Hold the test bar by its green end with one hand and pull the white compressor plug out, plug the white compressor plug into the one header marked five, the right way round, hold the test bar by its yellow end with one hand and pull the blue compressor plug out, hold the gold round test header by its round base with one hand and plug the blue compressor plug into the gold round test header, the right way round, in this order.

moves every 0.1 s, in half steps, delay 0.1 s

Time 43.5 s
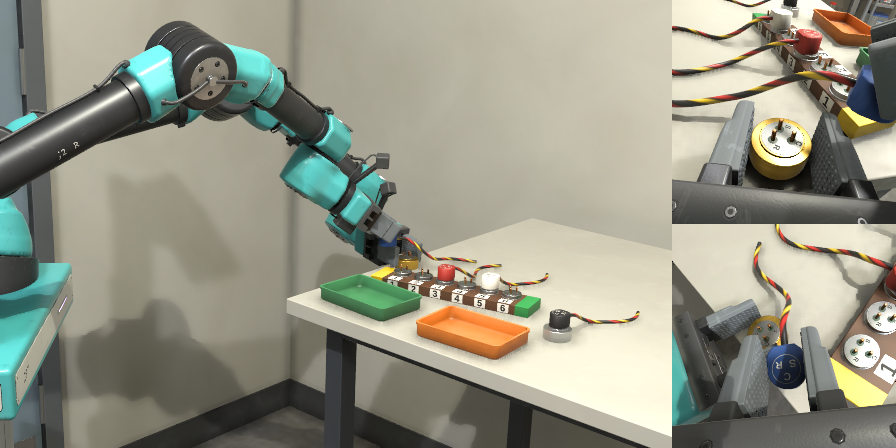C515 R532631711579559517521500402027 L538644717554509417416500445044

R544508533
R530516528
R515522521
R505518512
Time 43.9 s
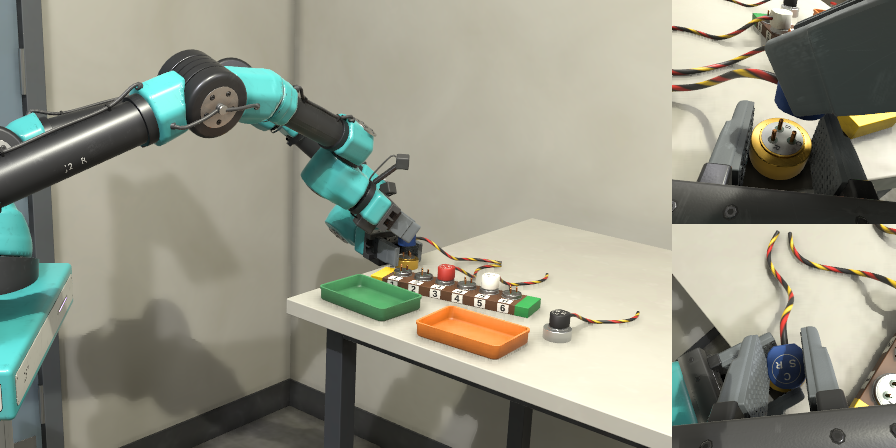C515 R540634717579559517521500402027 L538644717554509417416500445044

R502514506
R500512502
R500512500
R500514500
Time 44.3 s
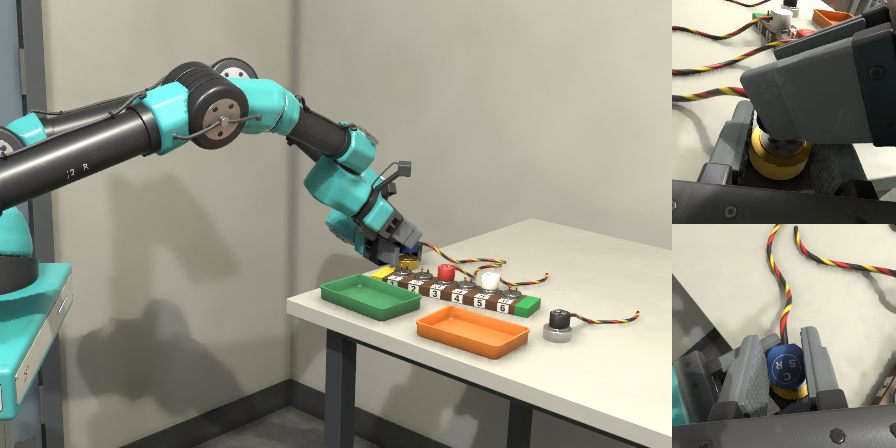C515 R541637718579558517521500402027 L538644717554509417416500445044

R498516500
R500512500
hold
hold
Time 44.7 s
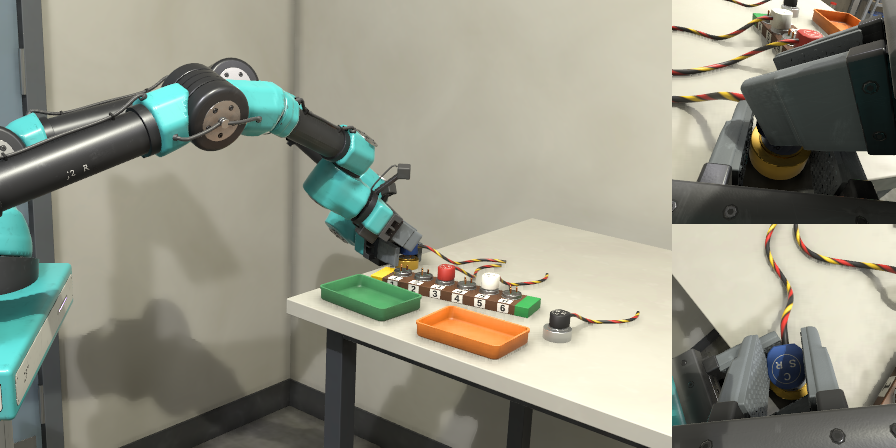C515 R541638719580558517521500402027 L538644717554509417416500445044

R500520500
R500530500
R500536500
R500540500
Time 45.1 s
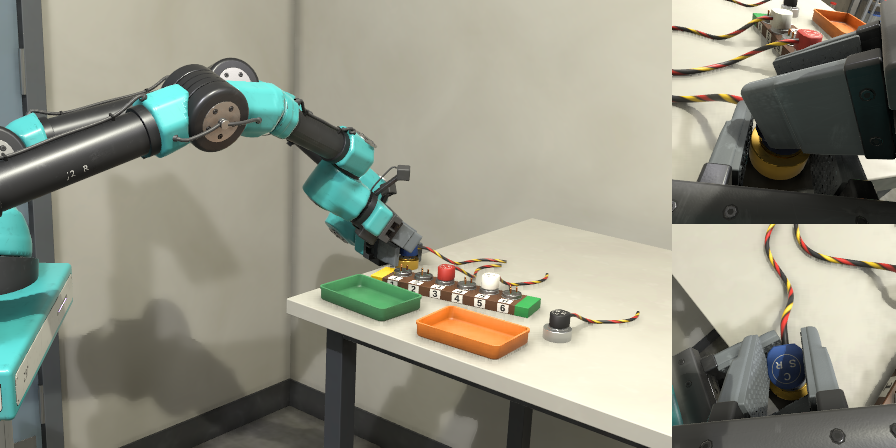C515 R541639719580557517521500402028 L538644717554509417416500445044

R500540500
hold
R500528500
R500520498
R498508498
R498500500
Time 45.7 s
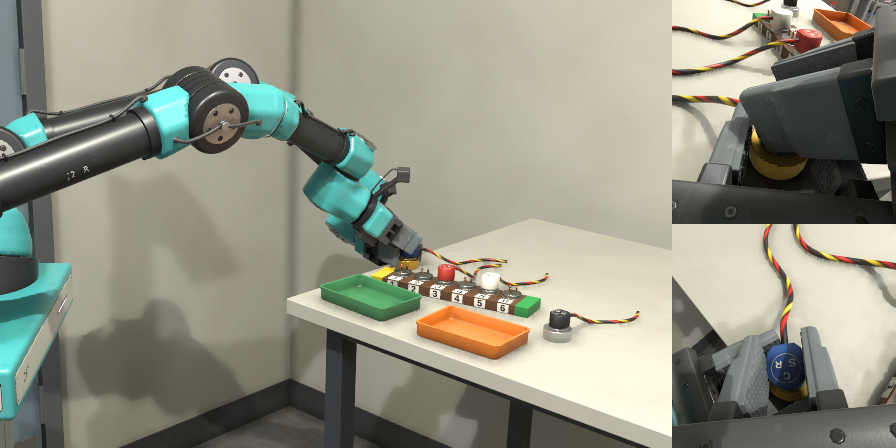C515 R541639719580558517521500402027 L538644717554509417416500445044

R498496500
R500498500 L500500500
R500502500
R500506498
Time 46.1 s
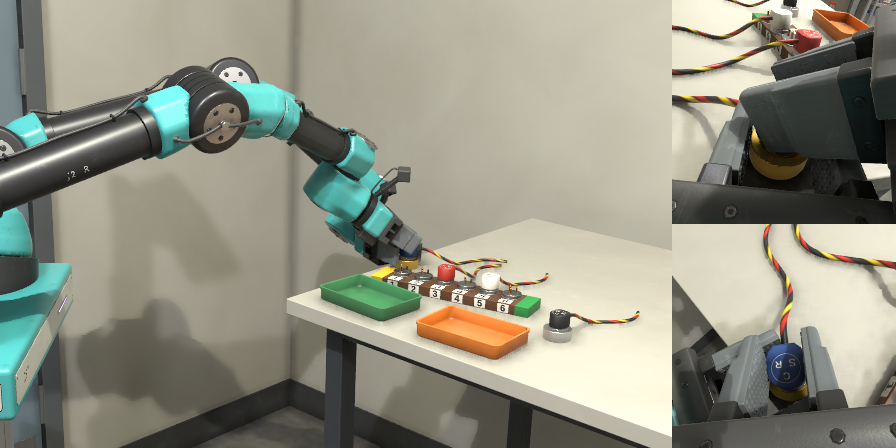C515 R541639719579558517521500402027 L538644717554509417416499445044

R500506500
hold
hold
R500516498
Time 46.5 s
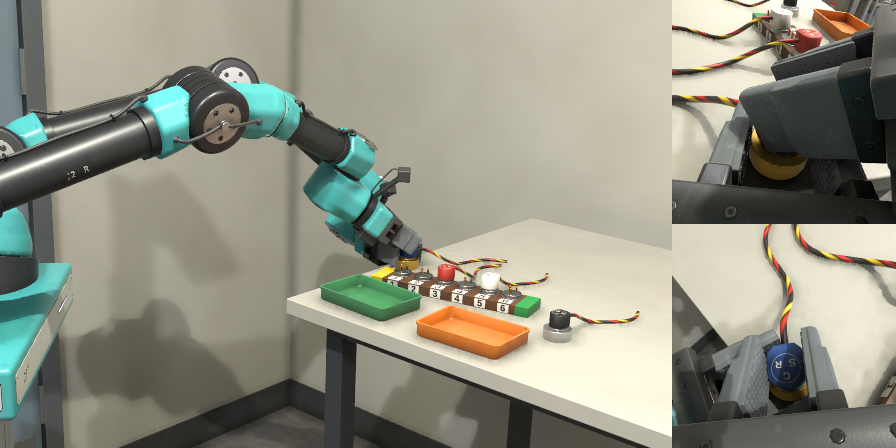C515 R541639719580558517521500402027 L538644717554509417416500445044

R498524498
R498532498
R500538498
R500542498
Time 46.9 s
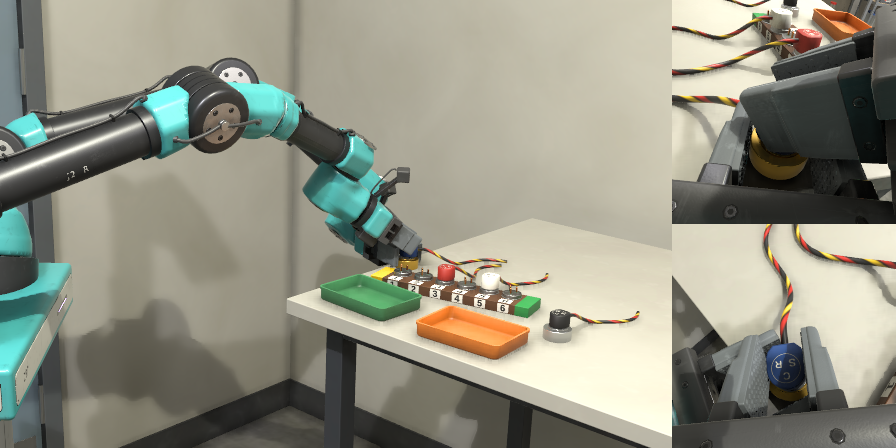C515 R541639719580557517521500402027 L538644717554509417416500445044

R500544498
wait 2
R500534498
R500524498
R500512498
R498502498
R498500498
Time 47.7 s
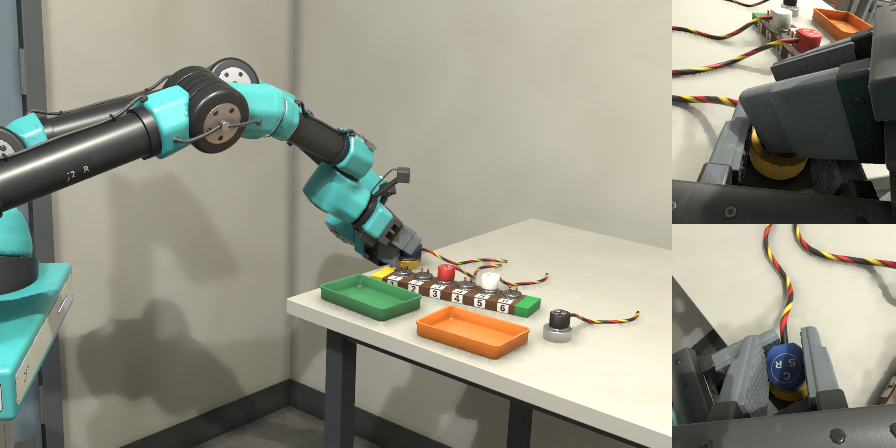C515 R541639719580558517521500402027 L538644717554509417416500445044

hold
R500504500
R500508500
hold
R500510498
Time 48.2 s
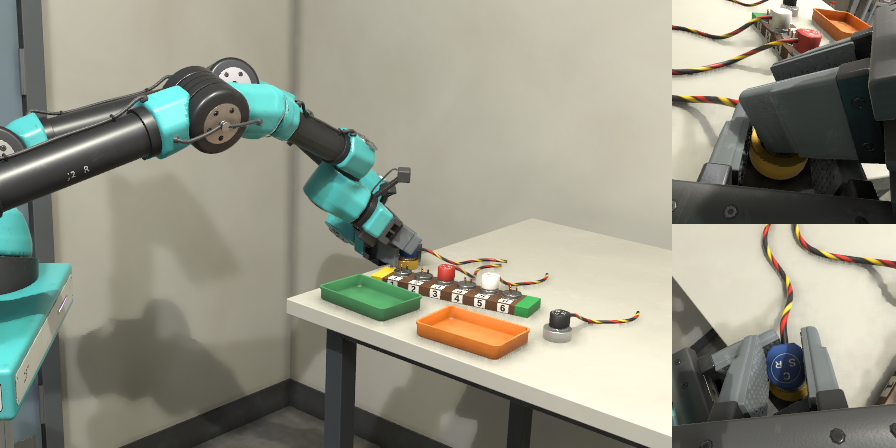C515 R541639718580558517521500402027 L538644717554509417416500445044

hold
hold
R500506500
R500502500500500502510 L500500502
R500500500500500502507
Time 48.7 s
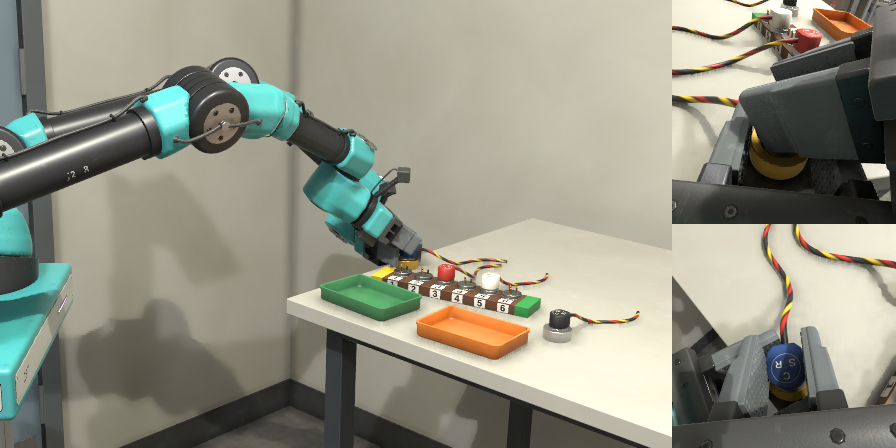C515 R541639718579558517521500402027 L538644717554509417416500445044

hold
hold
hold
R500492498
R500484498
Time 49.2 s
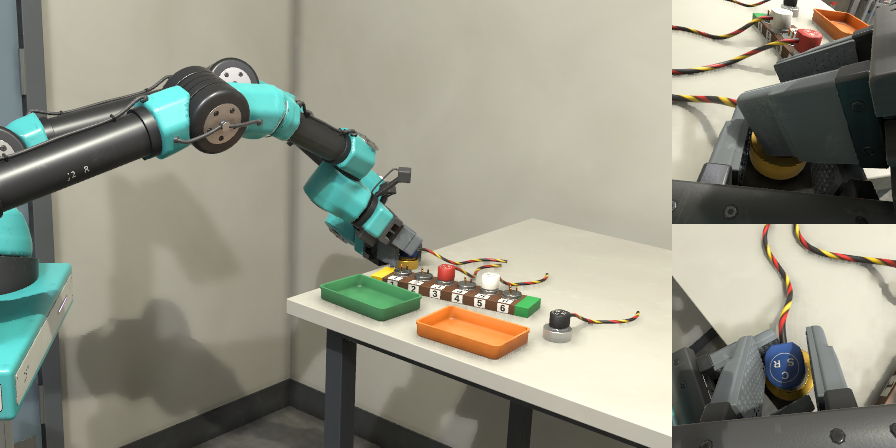C515 R541639718579559517521500402034 L538644717554509417416500445044

R500480500
R500480502
R500486502
R500492500
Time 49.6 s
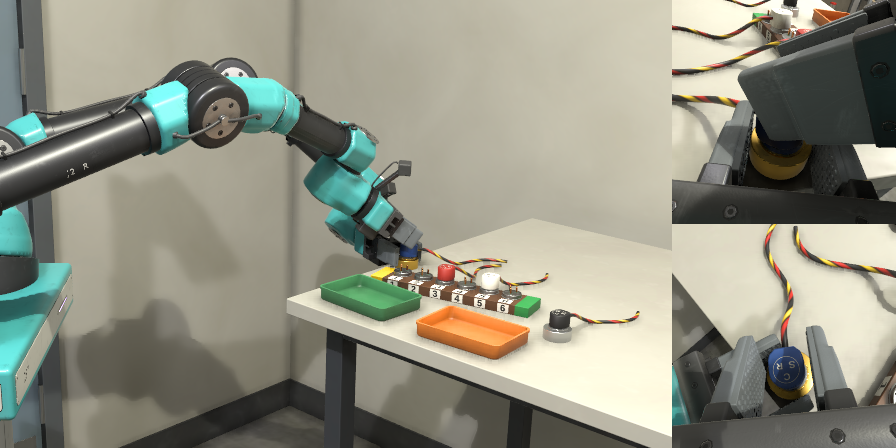C515 R541635718579559517521500402034 L538644717554509417416500445044

R500496500
hold
hold
R500500500500500500479
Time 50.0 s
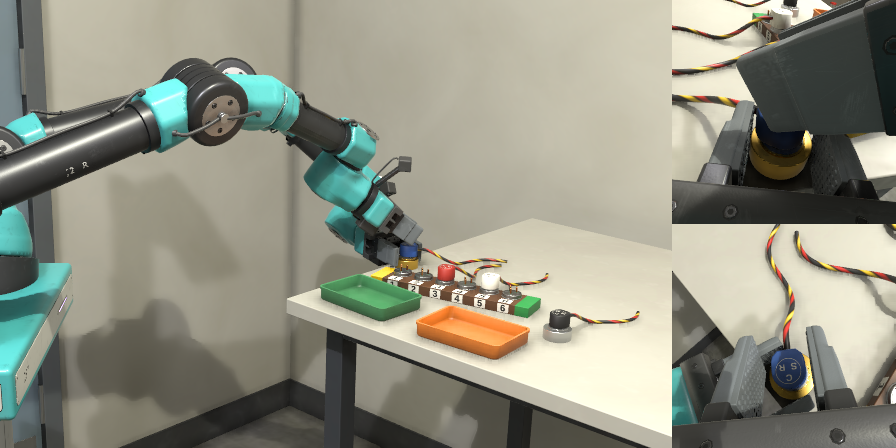C515 R541634718579559517521500402034 L538644717554509417416500445044

hold
hold
hold
hold
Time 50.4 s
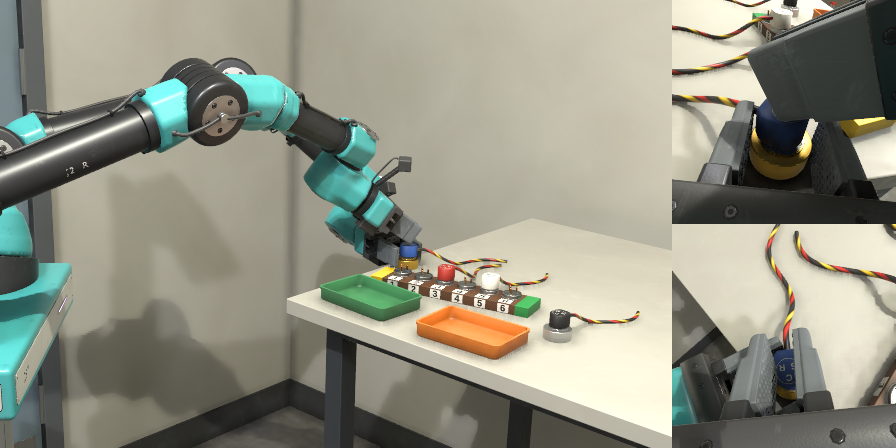C515 R541634718579559517521500402013 L538644717554509417416500445044

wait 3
R500506500
R500512500
R502518500
R502520500
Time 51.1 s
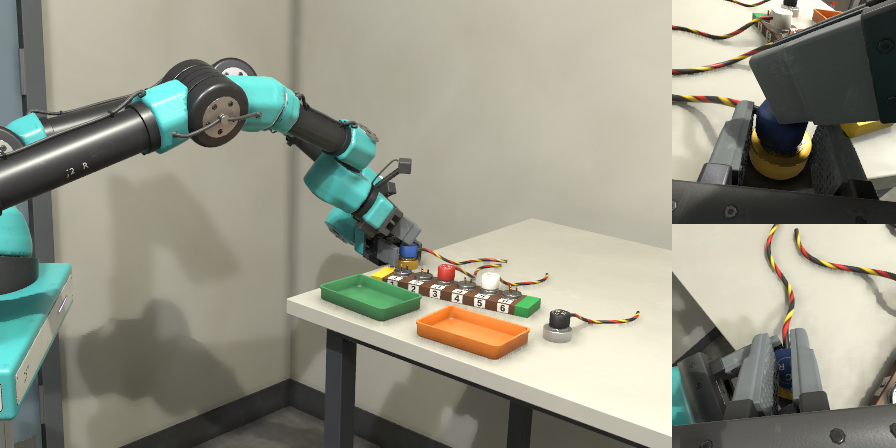C515 R541636719579559517521500402013 L538644717554509417416500445044

R500528498
R498534498
R498538498
R498540500
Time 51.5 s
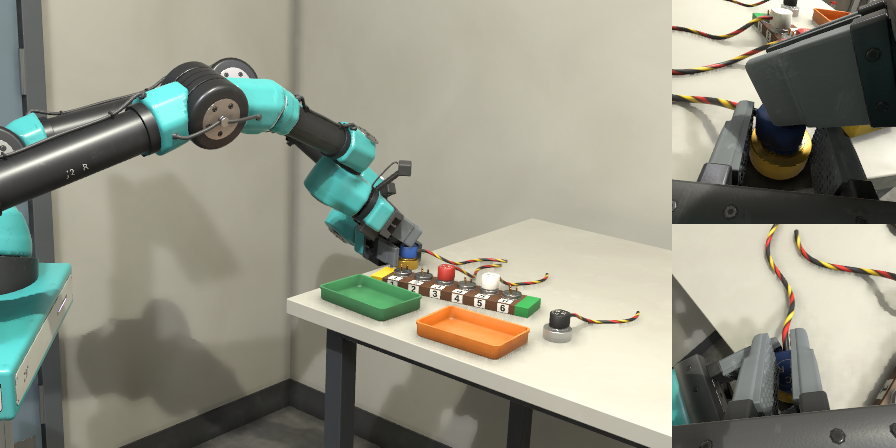C515 R541636718580557518521501402013 L538644717555509417416500445044

hold
R496538498
R498528496
R498518498
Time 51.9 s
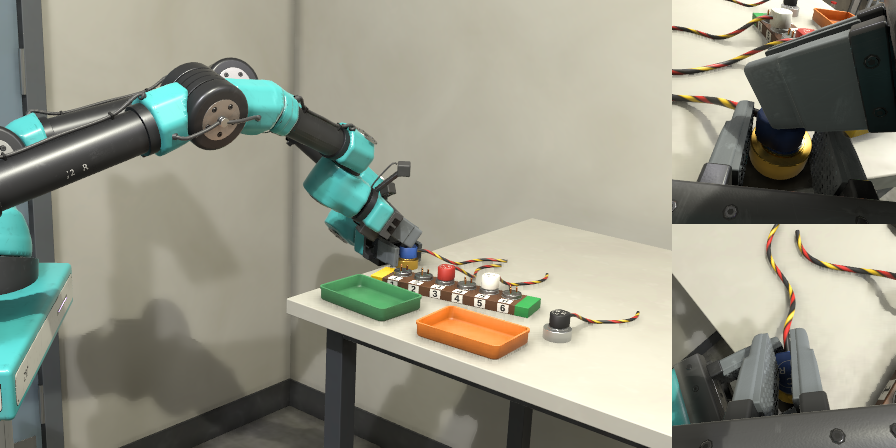C515 R541636719580557518521501402013 L538644717555509417416500445044

R500506498
R500496498
R500494498
R500492500500500500525
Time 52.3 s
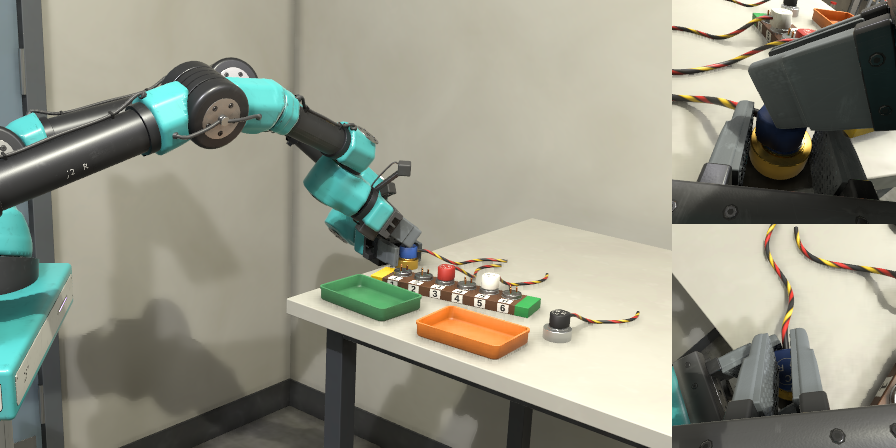C515 R541636718579559517521500402013 L538644717554509417416500445044

hold
hold
hold
hold
